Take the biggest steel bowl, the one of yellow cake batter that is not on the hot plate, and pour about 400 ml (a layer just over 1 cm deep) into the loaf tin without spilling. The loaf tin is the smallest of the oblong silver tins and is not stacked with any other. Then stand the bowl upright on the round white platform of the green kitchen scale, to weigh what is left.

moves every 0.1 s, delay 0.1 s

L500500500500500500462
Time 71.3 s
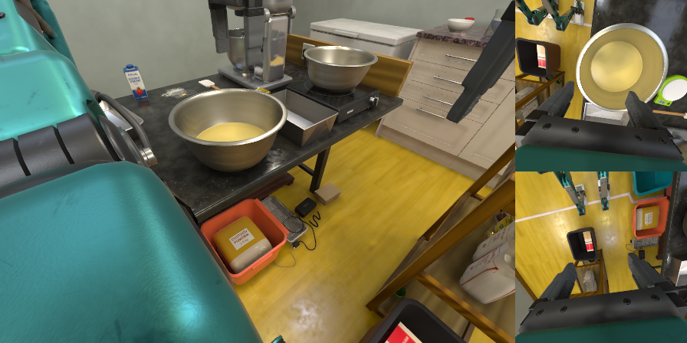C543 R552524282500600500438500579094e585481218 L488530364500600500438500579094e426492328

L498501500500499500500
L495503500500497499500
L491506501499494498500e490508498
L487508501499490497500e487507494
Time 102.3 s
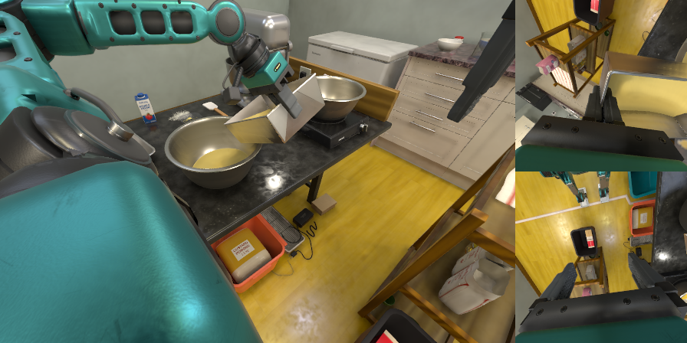C543 R552523282500600500438500579094e585481218 L519557358564577505446540574008e415513329

hold
hold
hold
hold
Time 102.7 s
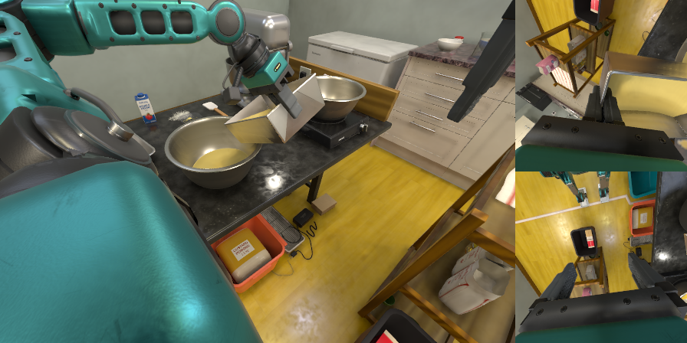C543 R552523282500600500438500579094e585481218 L519557358564577505446540574008e415513329

hold
hold
hold
hold
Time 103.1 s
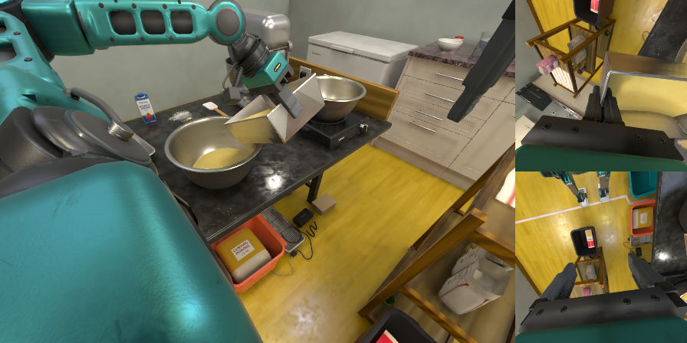C543 R552523282500600500438500579094e585481218 L519557358564577505446540574008e415513329

L498495500503500500500
L497494501502500498500
L495493501502500498500
L494491502502500498500
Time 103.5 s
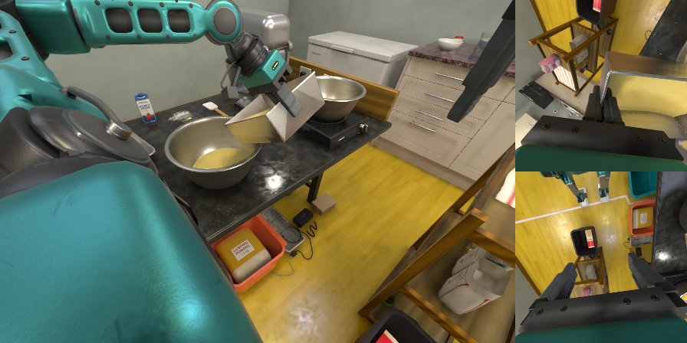C543 R552523282500600500438500579094e585481218 L519556358566575504448542574008e415512328

L494491502502500498500
L495491502502500497500
L495493501502499497500
L496494501502500498500
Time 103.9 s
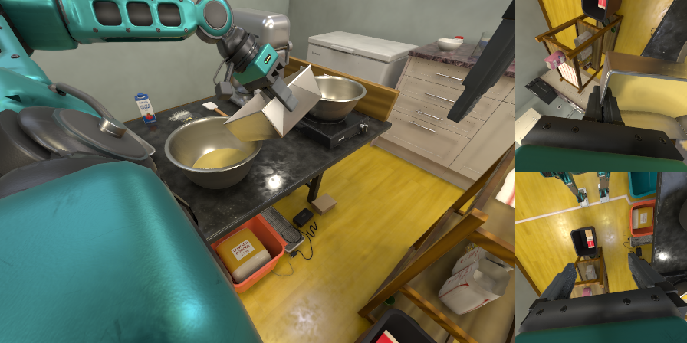C543 R552523282500600500438500579094e585481218 L517553359570572503450546573008e412510325

L497495501502500500500
hold
hold
hold
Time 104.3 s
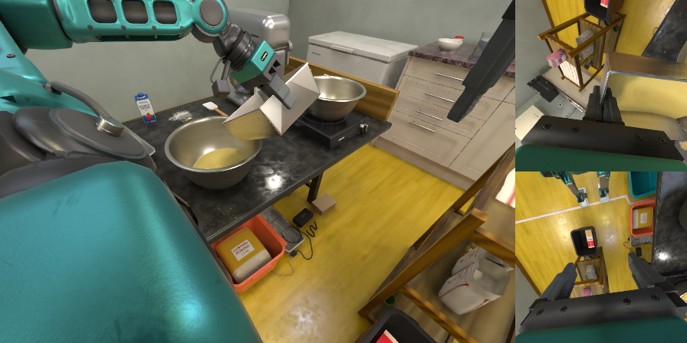C543 R552523282500600500438500579094e585481218 L516553359571571502450547573007e411510324

hold
hold
hold
hold
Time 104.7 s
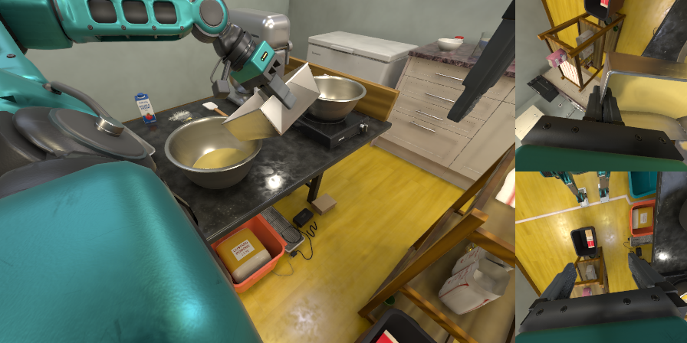C543 R552523282500600500438500579094e585481218 L516553359571571502450547573007e411510324

hold
L498496500502500499500
L496494501502500498500
L494492502502500497500
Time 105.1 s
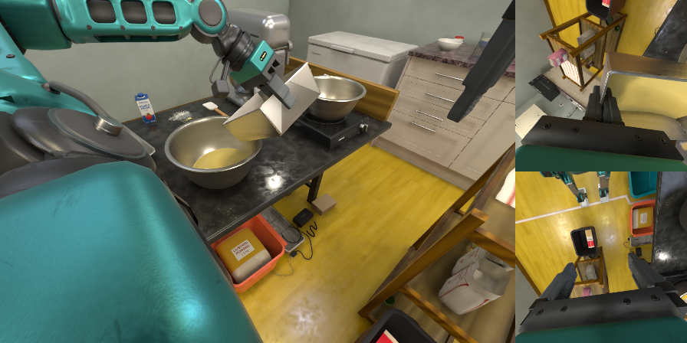C543 R552523282500600500438500579094e585481218 L516552359572569502451549572007e411510324

L493491503501500497500
L493491503501500497500
L493492502502500497500
L494493501502500497500
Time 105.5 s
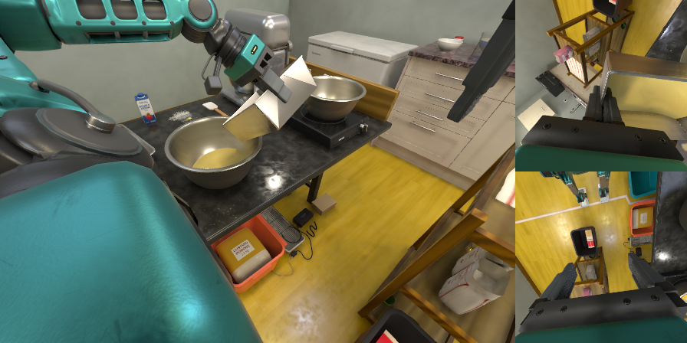C543 R552523282500600500438500579094e585481218 L513549360576565500455554571007e409510322

L495493501502499498500
hold
hold
L499498500502501500500
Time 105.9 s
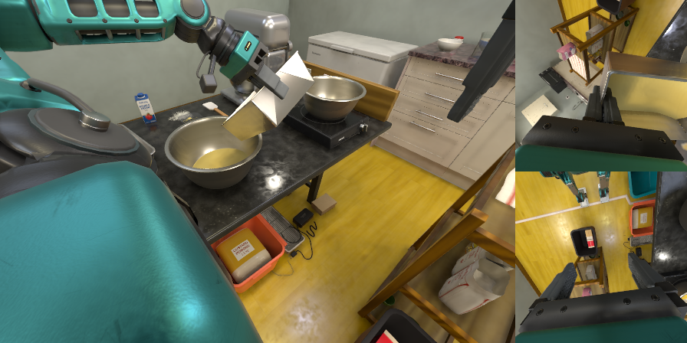C543 R552523282500600500438500579094e585481218 L512548360578562500456556570007e407510320

hold
hold
hold
hold
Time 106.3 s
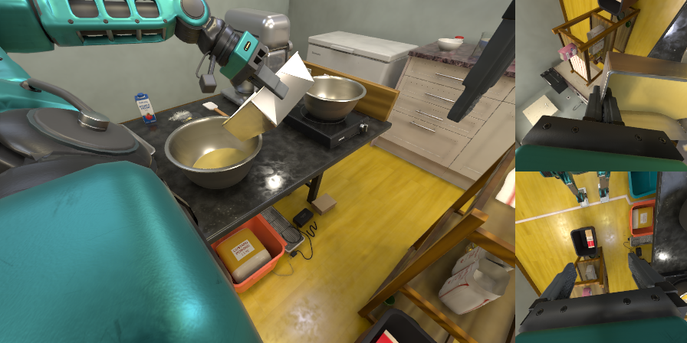C543 R552523282500600500438500579094e585481218 L512548360579562499457556570007e408510320

hold
hold
hold
hold
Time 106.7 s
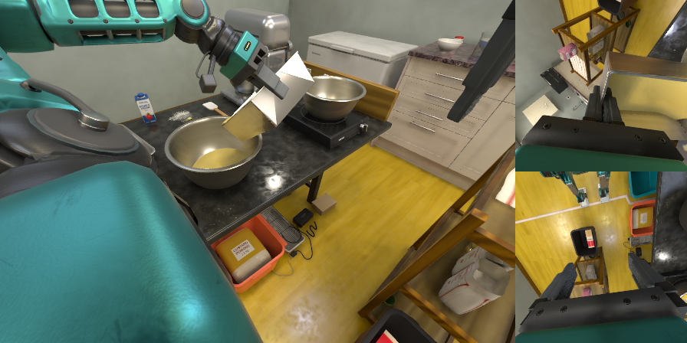C543 R552523282500600500438500579094e585481218 L512548361579562499457556570007e408510320

hold
hold
hold
hold
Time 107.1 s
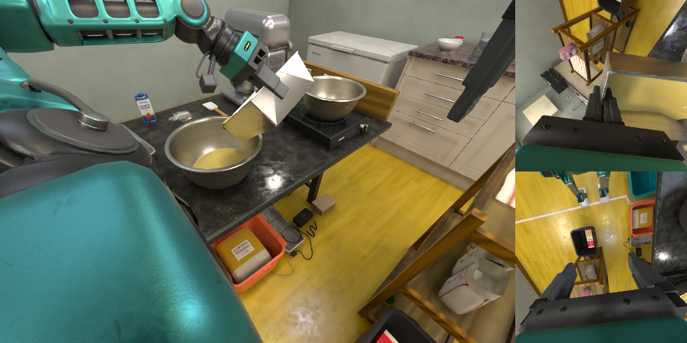C543 R552523282500600500438500579094e585481218 L512548361579562499457556570007e408510320

hold
hold
hold
hold
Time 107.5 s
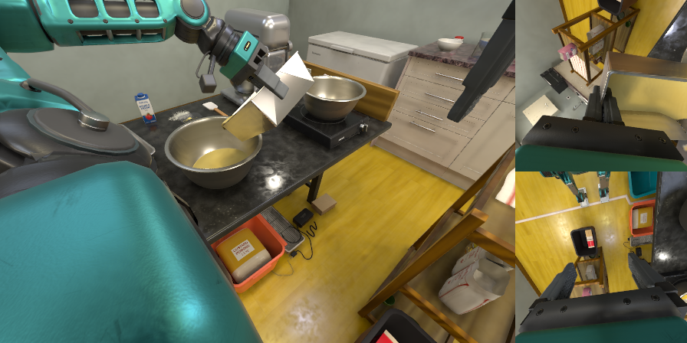C543 R552523282500600500438500579094e585481218 L512548361579562499457556570007e408510320

L498497500503500500500
L496495501502500499500
L494494502502500498500
L494493502502500497500
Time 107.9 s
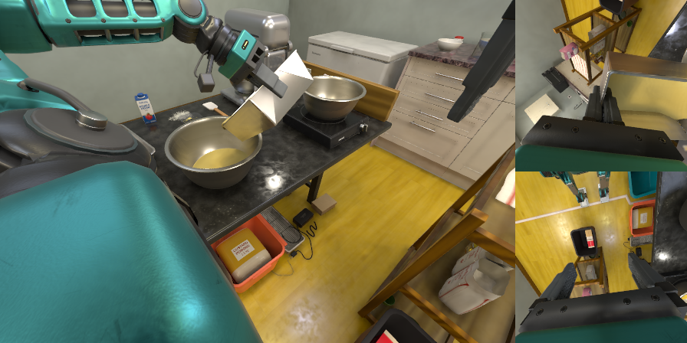C543 R552523282500600500438500579094e585481218 L511547361580560498458558570007e407510319

L494492502501499497500
L493493502501499497500
L494494502502500497500
L495495501502500498500
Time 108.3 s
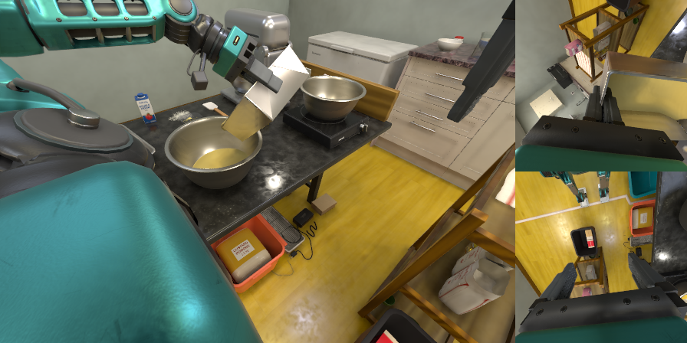C543 R552523282500600500438500579094e585481218 L508545362583555498461562568007e405511317

L497496501
hold
hold
hold
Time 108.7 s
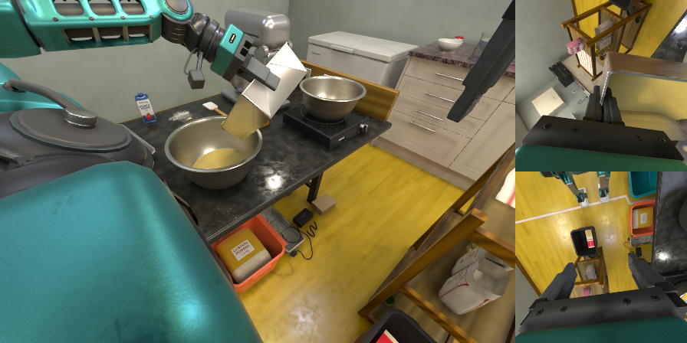C543 R552523282500600500438500579094e585481218 L508544362584554497462563568007e405511317

hold
hold
hold
hold
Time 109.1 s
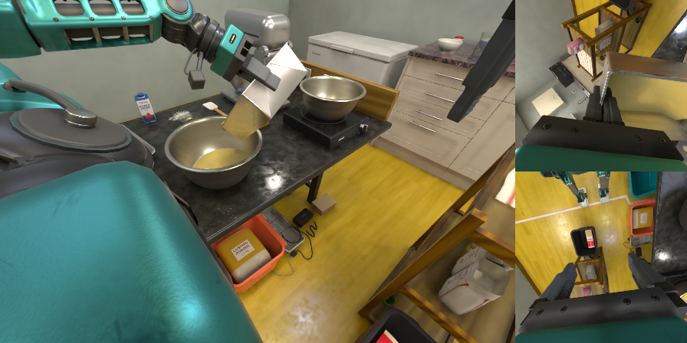C543 R552523282500600500438500579094e585481218 L508544362584554497462563568007e405511317

hold
L497496500502500499500
L495494501502500497500
L493492502502500496500
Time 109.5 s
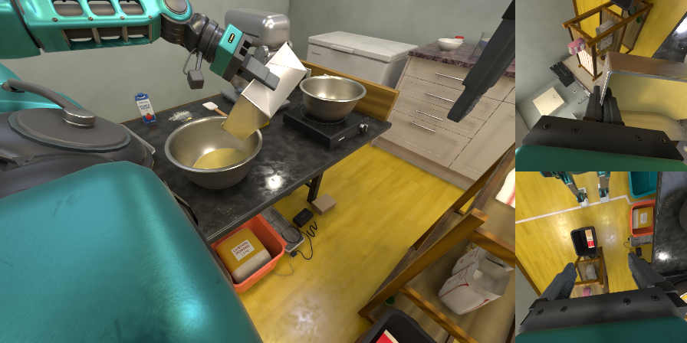C543 R552523282500600500438500579094e585481218 L507543362585553497463564567007e404512316

L493491503501500497500e496508497
L492491503501500497500
L492491503501500496500
L493493502501500496500e497508497
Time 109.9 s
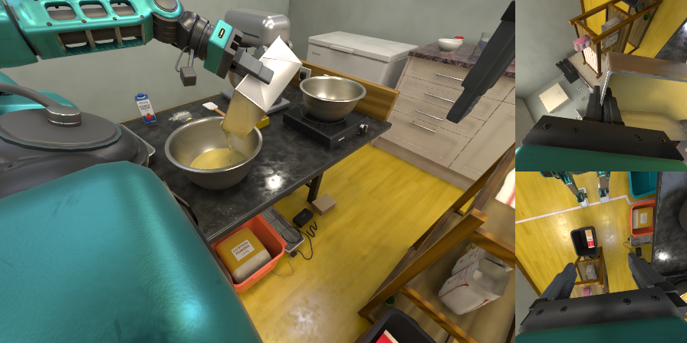C543 R552524282500600500438500579094e585481218 L504541364588547496467567566007e403515315

L495494501502500497500
L497496501
hold
L499498499502500500500
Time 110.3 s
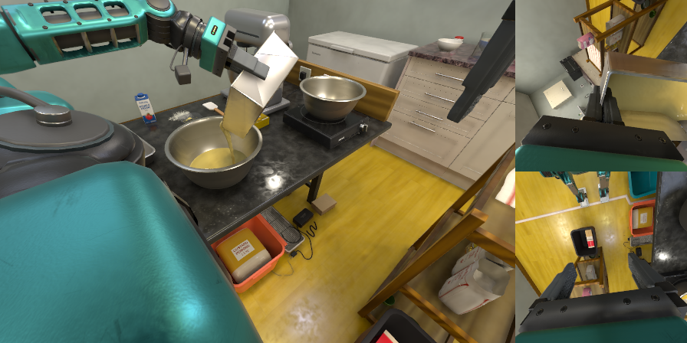C543 R552524282500600500438500579094e585481218 L502539364590544495470569565007e402517314

hold
hold
L500498500
hold
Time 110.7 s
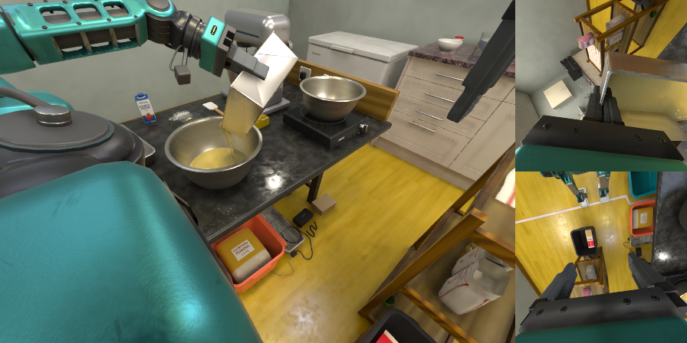C543 R552524282500600500438500579094e585481218 L502539364590544495470570565007e402517314

hold
hold
hold
hold
